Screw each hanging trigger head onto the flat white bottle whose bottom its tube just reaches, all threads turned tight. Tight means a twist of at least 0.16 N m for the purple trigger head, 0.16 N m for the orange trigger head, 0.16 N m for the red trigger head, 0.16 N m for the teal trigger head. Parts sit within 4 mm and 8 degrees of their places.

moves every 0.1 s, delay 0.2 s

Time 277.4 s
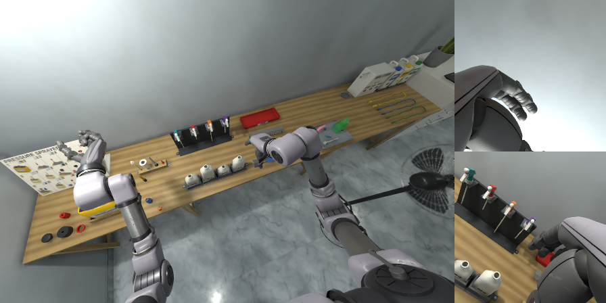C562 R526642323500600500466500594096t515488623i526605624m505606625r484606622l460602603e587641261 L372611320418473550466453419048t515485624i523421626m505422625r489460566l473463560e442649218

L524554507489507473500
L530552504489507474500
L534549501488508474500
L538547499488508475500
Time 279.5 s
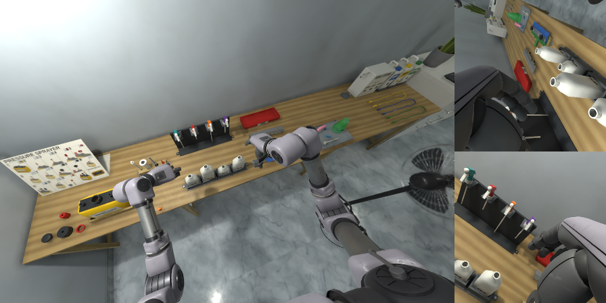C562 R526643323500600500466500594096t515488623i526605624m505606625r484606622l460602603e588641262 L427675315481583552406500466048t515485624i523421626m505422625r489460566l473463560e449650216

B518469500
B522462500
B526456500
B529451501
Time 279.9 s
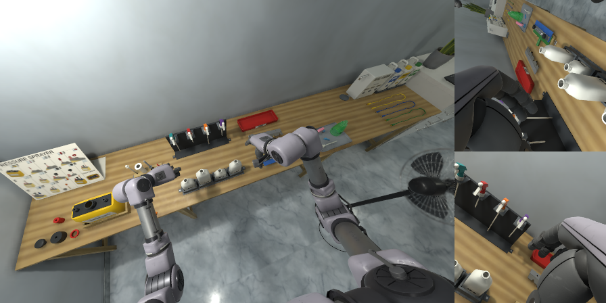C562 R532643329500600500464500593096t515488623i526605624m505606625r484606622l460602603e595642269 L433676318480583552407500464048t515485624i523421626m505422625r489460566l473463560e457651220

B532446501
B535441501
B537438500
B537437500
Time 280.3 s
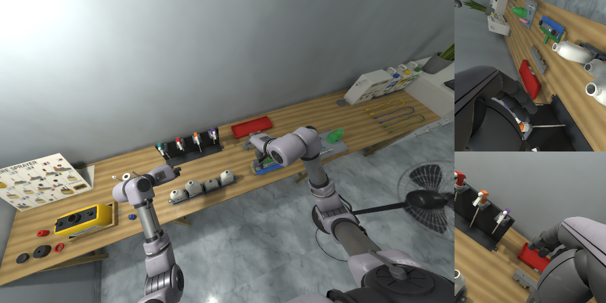C561 R533642331500600500465500594096t515488623i526605624m505606625r484606622l460602603e595641270 L434675321481583552406500465048t515485624i523421626m505422625r489460566l473463560e457650222

B537437500
B538436500
B537438500
B534441501
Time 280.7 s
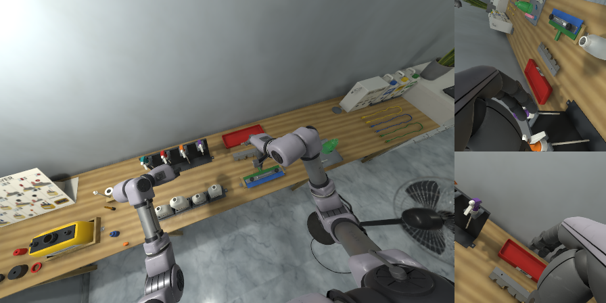C561 R535641332500600500466500594096t515488623i526605624m505606625r484606622l460602603e597640271 L436674323481583552406500466048t515485624i523421626m505422625r489460566l473463560e458649224

B532444501
B530449500
B528454500
B523461500
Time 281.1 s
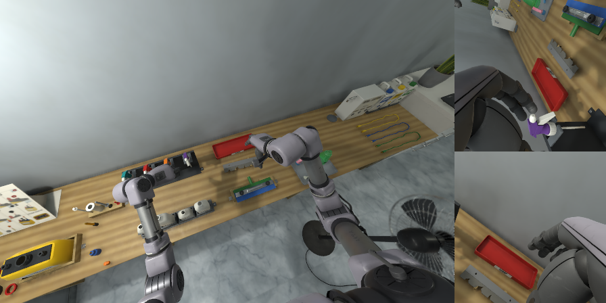C561 R533641331500600500466500594096t515488623i526605624m505606625r484606622l460602603e595640269 L435674322481583552406500466048t515485624i523421626m505422625r489460566l473463560e457649223

B519467500
B515475500
B511482500
B506490500
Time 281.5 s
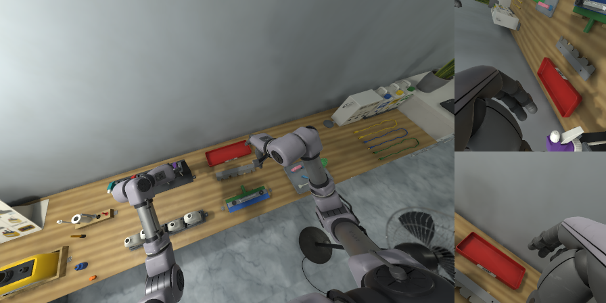C561 R531642328500600500465500594096t515488623i526605624m505606625r484606622l460602603e593641267 L433675318480583552406500465048t515485624i523421626m505422625r489460566l473463560e456650219

hold
hold
hold
hold
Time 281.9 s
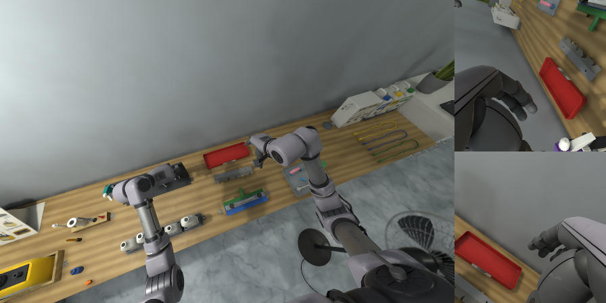C561 R529640327500600500465500594096t515488623i526605624m505606625r484606622l460602603e591639266 L430673317480583552406500465048t515485624i523421626m505422625r489460566l473463560e454648218

hold
hold
L497513509t500496500i500504500m500503500
L494527519t500495500i499506500m500505500
L492537525500501500500
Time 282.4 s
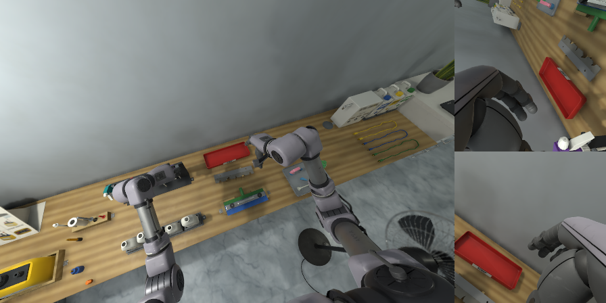C561 R529640327500600500465500594096t515488623i526605624m505606625r484606622l460602603e591639266 L430673317480583552406500465048t515485624i523421626m505422625r489460566l473463560e453647219

L492537525t500496500i499506500m500505500
L492533521t500496500i499506500m500505500
L494526517i499506500
L496518511t500496500i499506500m500505500
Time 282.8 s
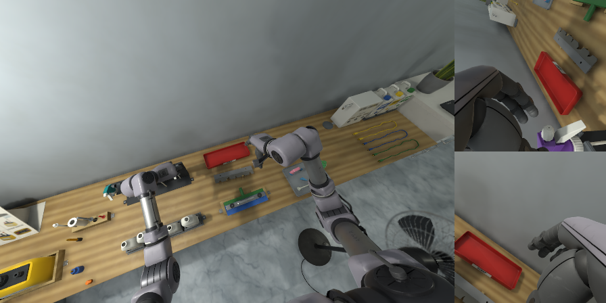C561 R529640327500600500465500594096t515488623i526605624m505606625r484606622l460602603e591639266 L427687327481584551406500466036t515479624i523429626m505428625r489460566l473463560e449643226

L498511507t500496500i499506500m500505500
L498506503t500496500i499506500
L499502502t500496500i499507499m500505500
Lt500495500i499507499m500505500
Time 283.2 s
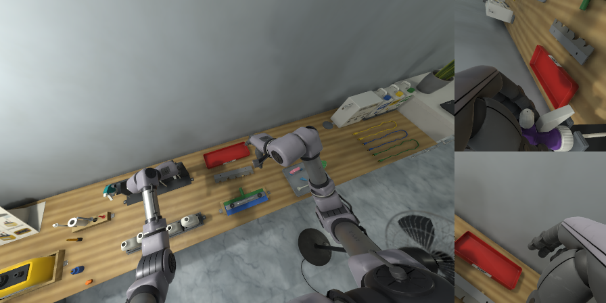C561 R529640327500600500465500594096t515488623i526605624m505606625r484606622l460602603e591639266 L426694331481583552406500466025t515475624i522436626m505434625r489460566l473463560e447641230

Lt500495500i499506500m500505500
Lt500495500i500504500m500505500
Lt500501500i500499500m500505500
Lm500505500
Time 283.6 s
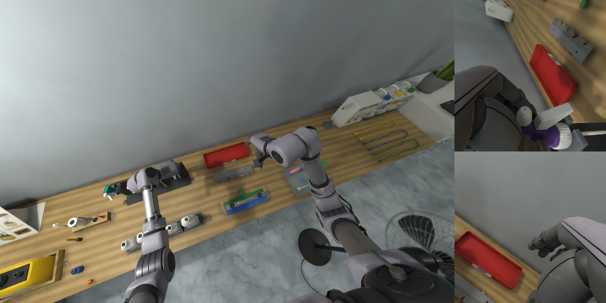C561 R529640327500600500465500594096t515488623i526605624m505606625r484606622l460602603e591639266 L425694331481583552406500466015t515471625i521442626m505439625r489460566l473463560e447641230

L500497499t500497499i500501499m500500499
L501492497t501481495i499510497m500505497r500500499l500500499
L505491486t503467488i499517494m500511494r500500497l500500497
L509492474500499500500t505460481i498521491m500517491
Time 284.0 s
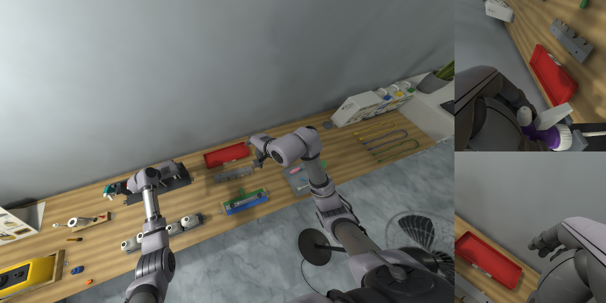C561 R529640327500600500465500594096t515488623i526605624m505606625r484606622l460602603e591639266 L425694331481583552406500466014t515472625i521442625m505442625r489460566l473463560e447642229

L510489460500496500500i498522490r500500497
L504483453500491500500m500518491r500500497l500500498
L489483451500480500500t506463482m500518490l500500498
L473485452500470500500r500500497l500500498
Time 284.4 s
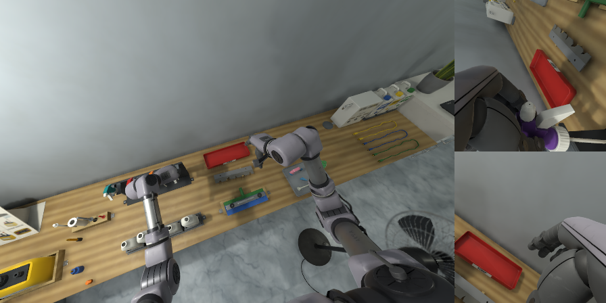C561 R529640327500600500465500594096t515488623i526605624m505606625r484606622l460602603e591638266 L429689319479583551407500462010t514468624i521443626m505442625r489460562l473463557e454649215

L461488456500464500500r500499497l500500498
L456490460500463500500
L453491462500462500500r500499497l500499498
L452492463500463500500
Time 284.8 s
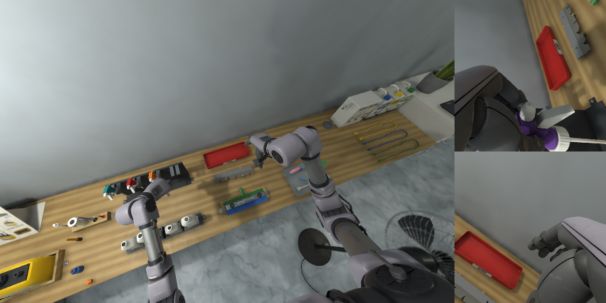C561 R529640327500600500465500594096t515488623i526605624m505606625r484606622l460602603e591638266 L417683300460583538431500428010t514468624i521443626m505442625r488459559l473463554e457653195

L450492464500463501500
L448492465500463501500r500499499l500499499
L449493466500464501500
L450493465500464501500
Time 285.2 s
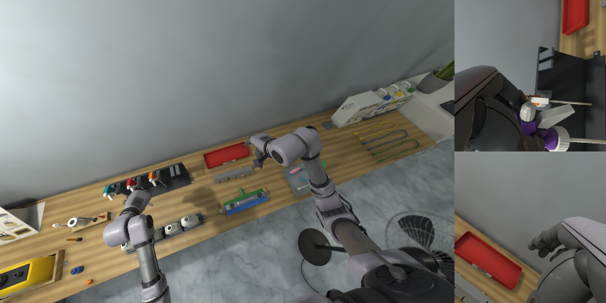C561 R529640327500600500465500594096t515488623i526605624m505606625r484606622l460602603e591639266 L396680283447584513476500403010t514468624i521443626m505442625r488458556l473462553e452653185

L451494463500461501500i498523489l500499499
L453494460499457501500
L463496455499452501500
L476498452499450501500
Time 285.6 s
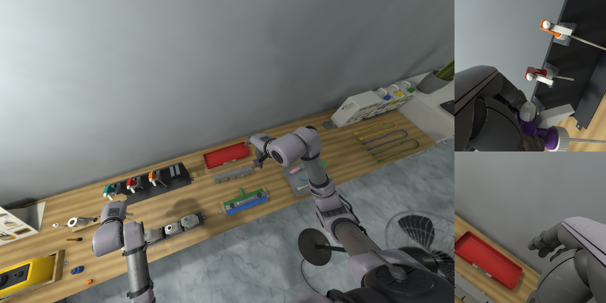C561 R529640327500600500465500594096t515488623i526605624m505606625r484606622l460602603e591639266 L377677267448584485528500404010t514468624i521443626m505442625r488457556l472460551e442651181

L491501456499454501500
L499501465499463501500
L503501481499479501500
L501501493499491501500
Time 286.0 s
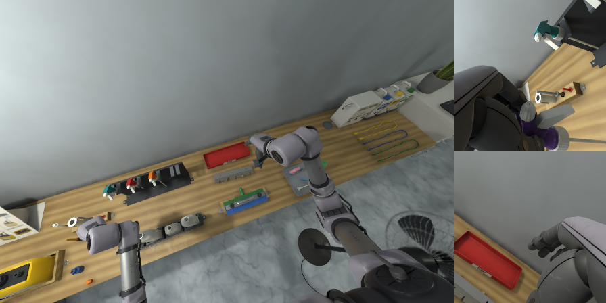C561 R529640327500600500465500594096t515488623i526605624m505606625r484606622l460602603e591639266 L370676248467584457580500440010t514468624i521443626m505442625r488457556l472460551e440651183

hold
L500500500
L500500499500500500500
L499502497506500499500
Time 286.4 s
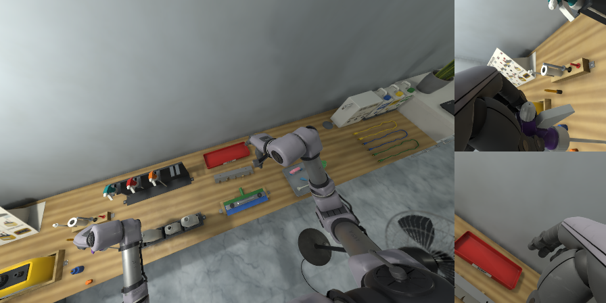C561 R529640327500600500465500594096t515488623i526605624m505606625r484606622l460602603e591639266 L370677244472583452587500450010t514468624i521443626m505442625r488457556l472460551e440651184

L497503495512500498500t507463482
L498505495510500499500
L499509499
L500516501501499500500
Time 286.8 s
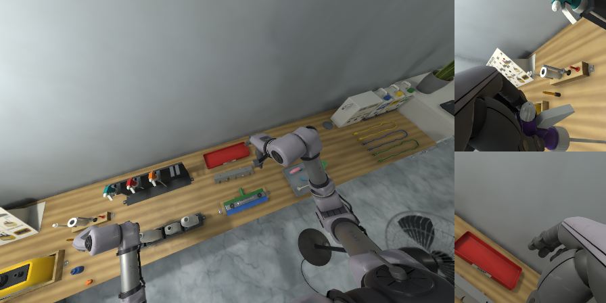C561 R529640327500600500465500594096t515488623i526605624m505606625r484606622l460602603e591639266 L370678243474588461587504451010t515468624i521443626m505442625r488457556l472460551e438650177

L499524501500496500500
L498535500500485500500
L497543501500474500500
L497544501500471500500
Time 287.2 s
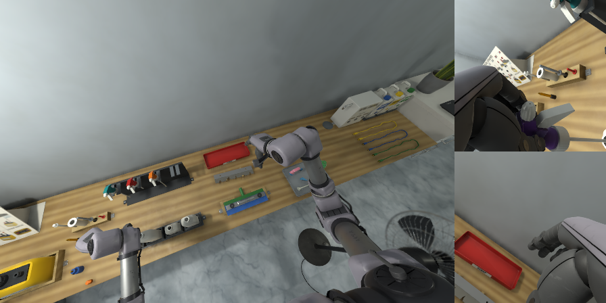C561 R529640327500600500465500594096t515488623i526605624m505606625r484606622l460602603e591639266 L370686243475589461589505455010t515468624i521443626m505443625r488457556l472460551e440651180

L497537501500475500500
L498524500500484500500
hold
hold
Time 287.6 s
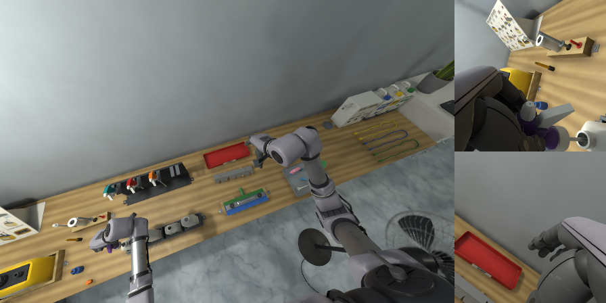C561 R529640327500600500465500594096t515488623i526605624m505606625r484606622l460602603e591639266 L369702243492589455599505491010t515468624i521443626m505443625r488457556l472460551e440651194

hold
L500507500500501500500
L499514501500502499500
L500516501500501499500i498524488m500517491
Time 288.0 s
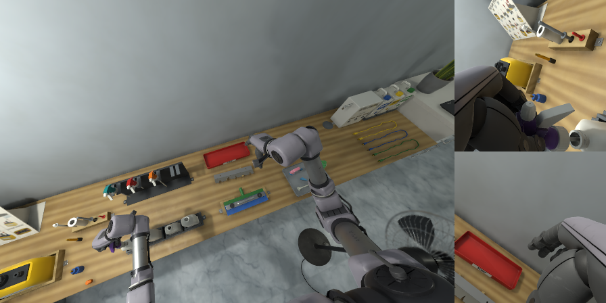C561 R529640327500600500465500594096t515488623i526605624m505606625r484606622l460602603e591639266 L369703243492589455600505492010t515468624i521443626m505443625r488457556l472460551e440651194

L499512501500497500500
L498509500500488500500
L497506499500479500500
L495504500501472500500
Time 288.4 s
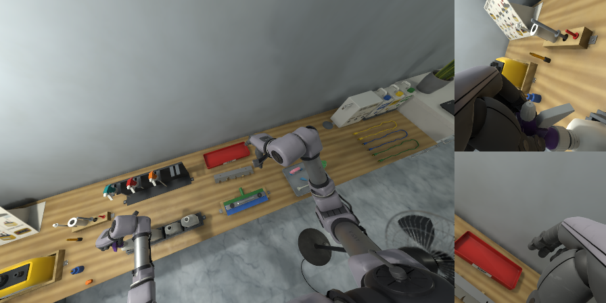C561 R529640327500600500465500594096t515488623i526605624m505606625r484606622l460602603e591639266 L369709243494589455600504494010t515468624i521443626m505443625r488457556l472460551e439650198

L496504499500471500500
L497504499500481500500
L499504500
L501504499
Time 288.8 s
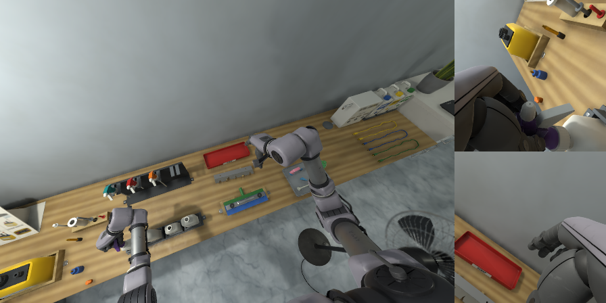C561 R529640327500600500465500594096t515488623i526605624m505606625r484606622l460602603e591639266 L368711243511589456595504531010t515468624i521443626m505443625r488457556l472460551e433646209

hold
hold
hold
L502502500500512500500
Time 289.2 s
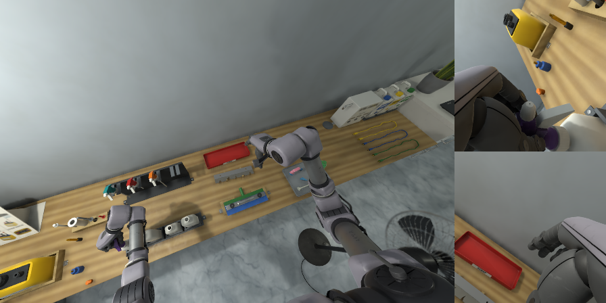C561 R529640327500600500465500594096t515488623i526605624m505606625r484606622l460602603e591639266 L368712243512589456594504534010t515468624i521443626m505443625r488457556l472460551e433646210

L504502501500525500500
L507503500500539500500
L508503499500548500500
L509503497500553500500
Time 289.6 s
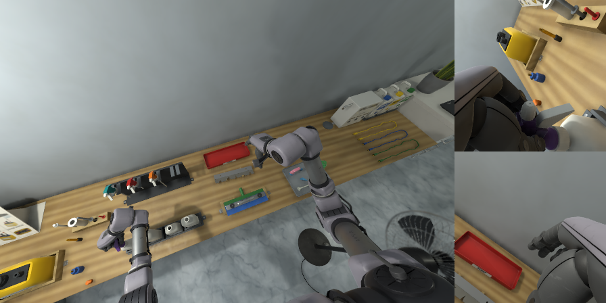C561 R529640327500600500465500594096t515488623i526605624m505606625r484606622l460602603e591639266 L368712244499589455600504505010t515468624i521443626m505443625r488457556l472460551e438650201

L508503496500553500500
L508502495500554500500
L507502494500554500500
L506503493501554500500
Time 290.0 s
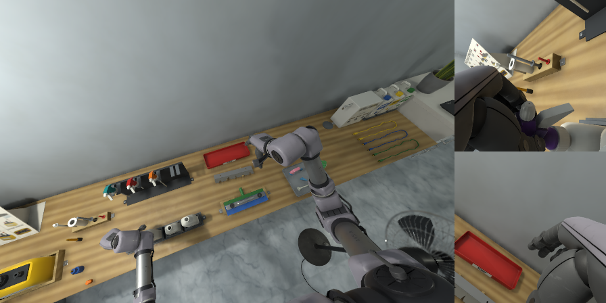C561 R529640327500600500465500594096t515488623i526605624m505606625r484606622l460602603e591639266 L370712243469589467577503436010t515468624i521443625m505443625r488457556l472460551e443651175

L505502493501553500500
L503502493501547500500m500516492
L502502493501542499500
L501502493500536499500
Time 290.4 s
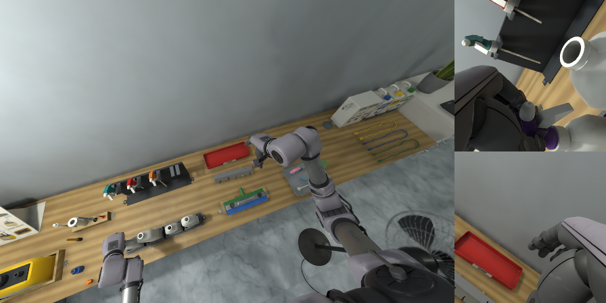C561 R529640327500600500465500594096t515488623i526605624m505606625r484606622l460602603e591639266 L371712242454589496516503401010t515468624i521443625m505443625r488457556l472460551e435643155

L500502494500534500500
L499503494500532500500
L499503494500531499500
L498503494500532499500
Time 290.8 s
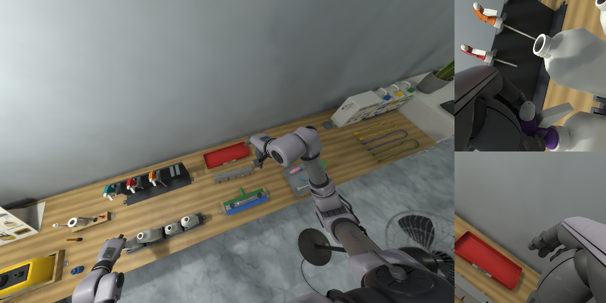C561 R529640327500600500465500594096t515488623i526605624m505606625r484606622l460602603e591639266 L372712241457589517469503405010t515468624i521443625m505443625r488457556l472460551e420633148

L498503494499535499500
L497503494499539500500
L496502495500541499500
L496502496501539499500
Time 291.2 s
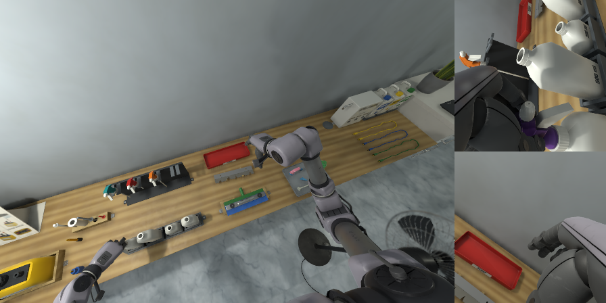C561 R529640327500600500465500594096t515488623i526605624m505606625r484606622l460602603e591639266 L371712240470589534429502430010t515468624i521443626m505443625r488457556l472460551e405624153

L497502497500531499500
L499502499500518499500
hold
hold
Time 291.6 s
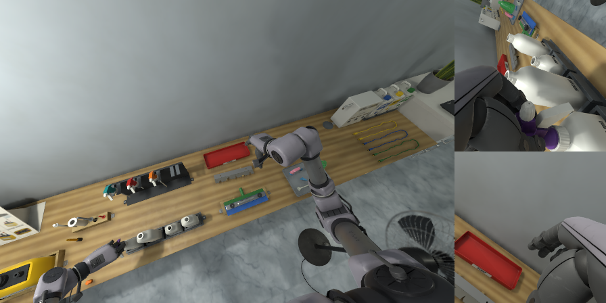C561 R529640327500600500465500594096t515488623i526605624m505606625r484606622l460602603e591639266 L370712239487589544406504465010t515468624i521443625m505443625r488457556l472460551e401626164

hold
Lt503477492i499516494m500510496
L500501500499501501500t501496499i500503499m500502499
L500499500498501500500t500501500i500499500m500499500
L499498501495500499500
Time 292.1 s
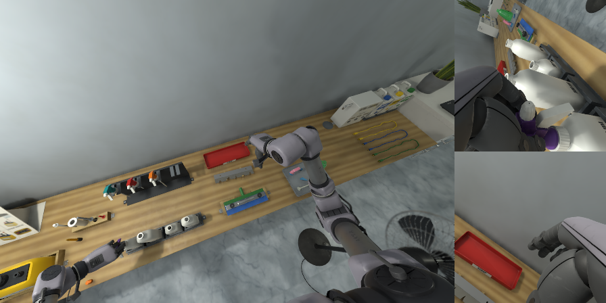C561 R529640327500600500465500594096t515488623i526605624m505606625r484606622l460602603e591639266 L371712239488589544406504466011t515469624i521443626m505442625r488457556l472460551e401626165

L499492504489499497500t500500499i500499500m500499500
L499485508484498496500
L497477510479493493500t500503500i500496500m500496500
L496473510477485491500t500506500i501491499m500492500r500502504l500501503
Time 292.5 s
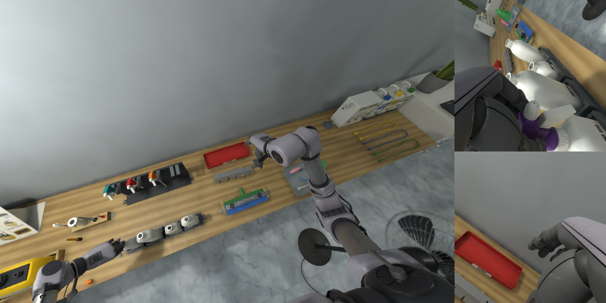C561 R529640327500600500465500594096t515488623i526605624m505606625r484606622l460602603e591638266 L370709240491595531407503465015t515471624i522441626m505441625r488457556l472460551e400627168

L496477509480471491500t500508500i501489499m500490500r500501505l500501504
L496487505486459492500t500504500i501492500r500501505l500501504
L497496500492449495500t500501500i500497500r500501506l500501505
L497499499498445498500r500501505
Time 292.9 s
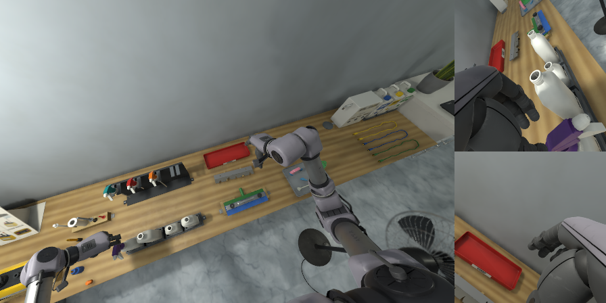C561 R529640327500600500465500594096t515488623i526605624m505606625r484606622l460602603e591639266 L369701242498600502426500432032t515478624i523430625m505431625r488459560l473461555e398625169

L499500498501447500500t500499500r500501504l500501504
L500500498502451500500
L500500499502454500500
L501500499502455500500
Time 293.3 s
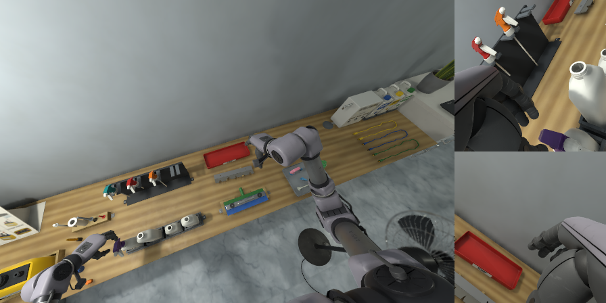C561 R529640327500600500465500594096t515488623i526605624m505606625r484606622l460602603e591638266 L368700242500600498490498401031t515477624i523430625m505430625r489460565l473462559e401620154

L501501498501454501500
L501501498500451501500
L501501497500446501500
L501501498500444502500
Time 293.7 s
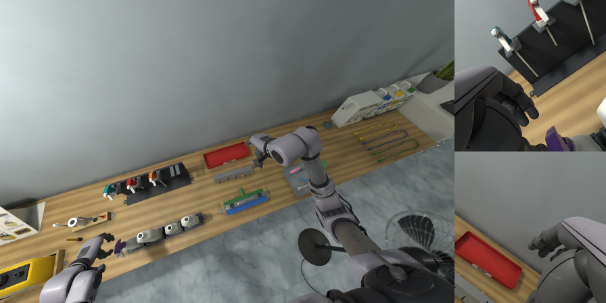C561 R529640327500600500465500594096t515488623i526605624m505606625r484606622l460602603e591639266 L368700241501600499553499416031t515477624i523430625m505430625r489460566l473462560e414630150

L502501498500442502500
L503501498500440501500
L503500498500442501500
L503501498499449500500
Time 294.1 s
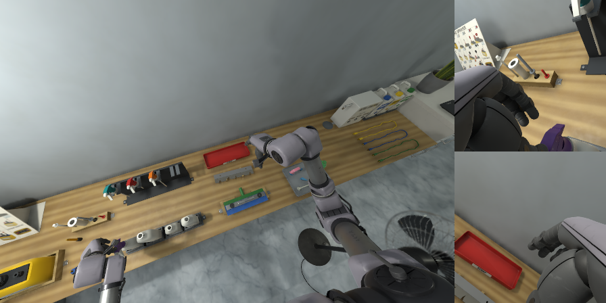C561 R529640327500600500465500594096t515488623i526605624m505606625r484606622l460602603e591639266 L368700240500600501598500480031t515477624i523430625m505430625r489460566l473462560e430644162

L503501499499460500500
L502501499499478500500
hold
hold
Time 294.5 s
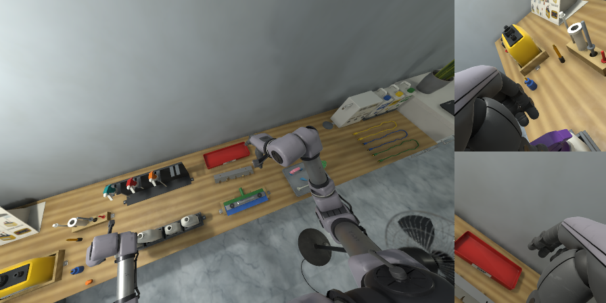C561 R529640327500600500465500594096t515488623i526605624m505606625r484606622l460602603e591639266 L369700240499600501594500535031t515477624i523430625m505430625r489460566l473462560e435649177

hold
L500514501499494500500t500499500i500501500m500502500
L501527500499489499500t500495500i500505500m500505500
L502529501499491499500m500505500
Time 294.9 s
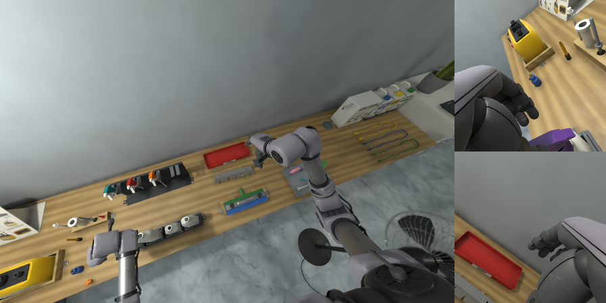C561 R529640327500600500465500594096t515488623i526605624m505606625r484606622l460602603e591639266 L369702239500600500592500539031t515476624i523430625m505431625r489460566l473462560e436649179

L501520500500496500500t500496500i500505500m500505500
L500511499t500496500i500505500m500505500
L500506499t500496500i500505500m500505500
L500503500i500505500m500505500
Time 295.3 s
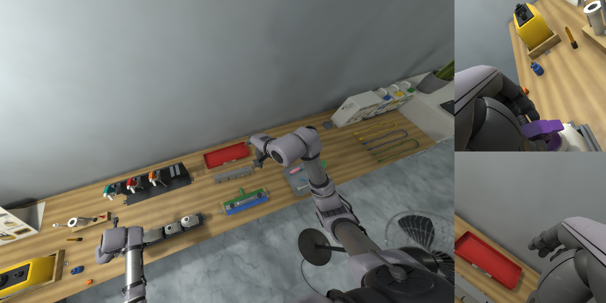C561 R529640327500600500465500594096t515488623i526605624m505606625r484606622l460602603e591639266 L369711239500600499589500546020t515471624i522436625m505437625r489460566l473462560e437650184

L500502501t500496500i500505500m500505500
L500502500t500501500i500505500m500501500
L500503500500502500500t500499500i500501500m500501500
L500503499500511500500t502484495i500506497m500507496r500500499l500500499
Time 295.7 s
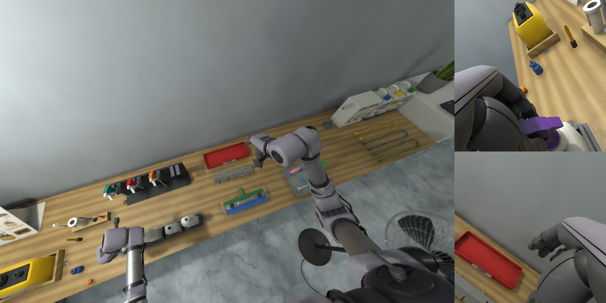C561 R529640327500600500465500594096t515488623i526605624m505606625r484606622l460602603e591639266 L369712240500600500589500546014t515470625i521441626m505441626r489460566l473462560e437650184

L499502500500523500500t503469488i499513494m500514493r500500497l500500497
L498501499500538500500t505461481i498519492m500518490
L498501500500550500500r500500497
L498501501500555499500i498519492r500500497l500500498
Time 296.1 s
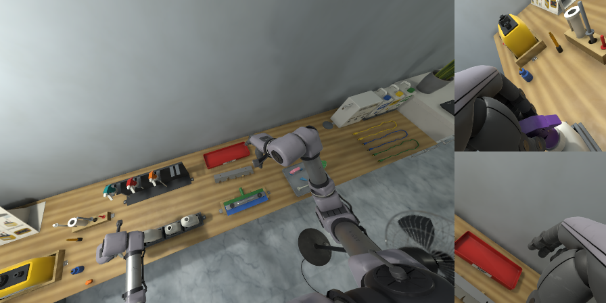C561 R529640327500600500465500594096t515488623i526605624m505606625r484606622l460602603e591639266 L369712240500600499598500518010t515468624i521442625m505443625r489460563l473462557e437650176

L499501502500556499500l500500498
L499501502501557499500r500500497l500500498
L499501501501557499500r500499497l500500498
L500501501501552499500
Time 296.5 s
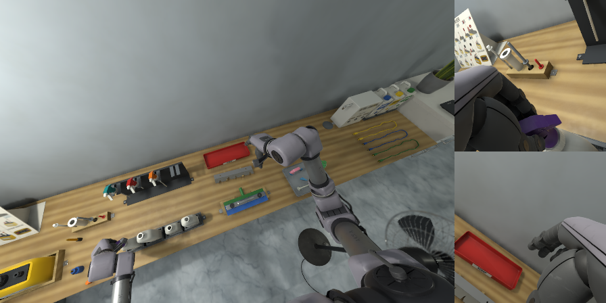C561 R529640327500600500465500594096t515488623i526605624m505606625r484606622l460602603e591639266 L368712241500600498582499442010t515467624i521442625m505443625r489460560l473462555e429643159

L500501502501548499500i498520491r500499498l500499498
L501501502500545499500
L501501502500545499500
L502501502500547499500r500499499l500499498
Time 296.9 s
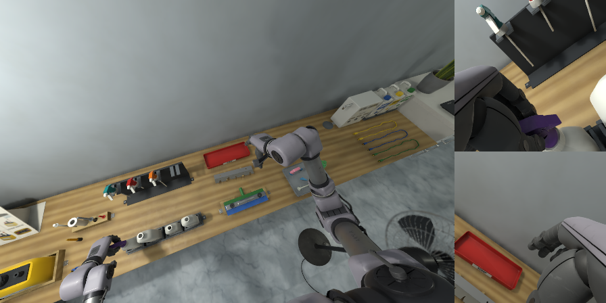C561 R529640327500600500465500594096t515488623i526605624m505606625r484606622l460602603e591639266 L368713241500600499527499404010t515467624i521442625m505443625r488459557l473462553e415634156

L502501502500549499500
L503501502500552498500
L504501502500554498500
L504501502500554498500
